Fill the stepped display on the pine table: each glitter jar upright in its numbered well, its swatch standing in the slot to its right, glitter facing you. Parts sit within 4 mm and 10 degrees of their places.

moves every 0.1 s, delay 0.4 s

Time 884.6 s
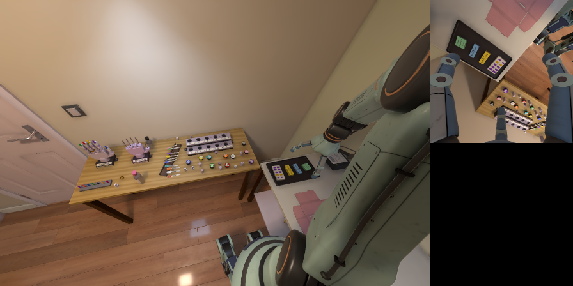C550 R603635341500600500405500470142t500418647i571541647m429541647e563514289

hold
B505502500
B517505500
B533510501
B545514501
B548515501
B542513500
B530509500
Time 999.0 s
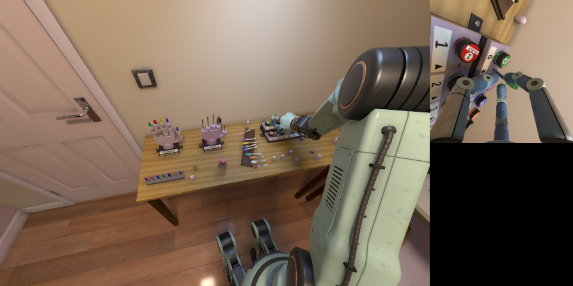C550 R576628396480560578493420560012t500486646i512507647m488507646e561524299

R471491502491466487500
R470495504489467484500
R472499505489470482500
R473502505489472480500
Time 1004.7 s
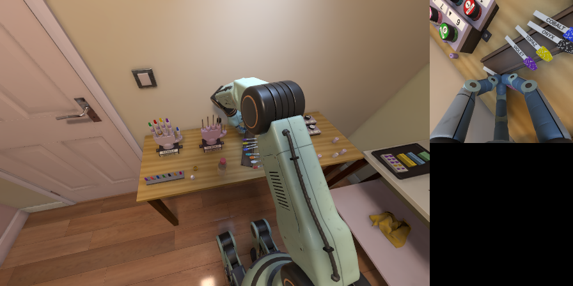C550 R535640393552585509420552469000t500493647i506504648m493504647e526545315

hold
hold
hold
R503496501501502501500
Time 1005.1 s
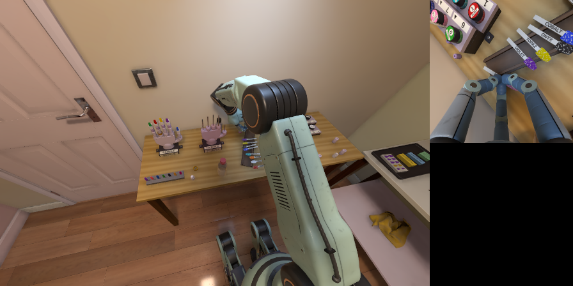C550 R535639393552585509420552469000t500493647i506504648m493504647e527545315

R507491501502504504500t500504498
R515484502503510509500
R522480502505515515500
R527479502506520519500m506497497
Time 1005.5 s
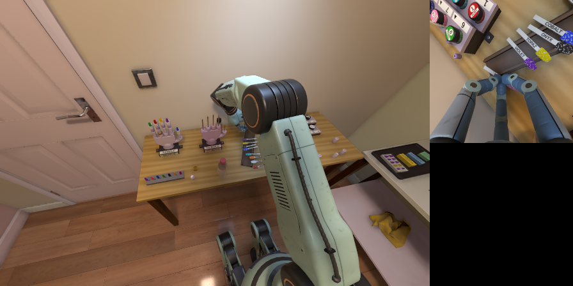C550 R535639393552585509420552470000t500493647i506504648m493504647e527545315

R530479502506523522500
R531482502507523522500
R533483501508524522500
R533483501508525522500
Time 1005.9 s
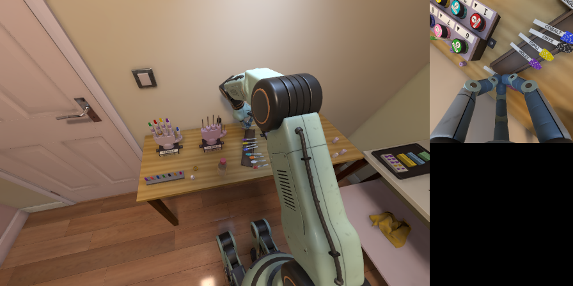C550 R542632394538592506409538488000t500493647i506504648m493504647e536538312

R533484502508525522500i494497497
R535484503509526522500
R538484504510528523500
R541486506512531525500
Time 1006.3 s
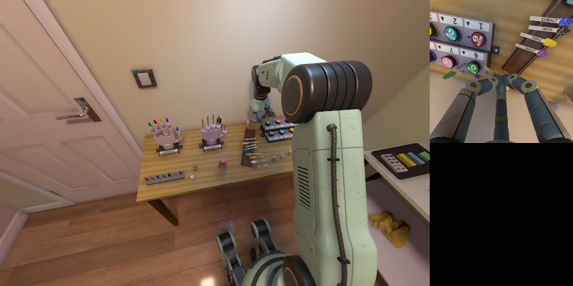C550 R555624395508599508403506525000t500493647i506504648m493504647e548532308

R542490508512532525500
R541497510511532525500
R540506511511531525500
R534516512509528522500
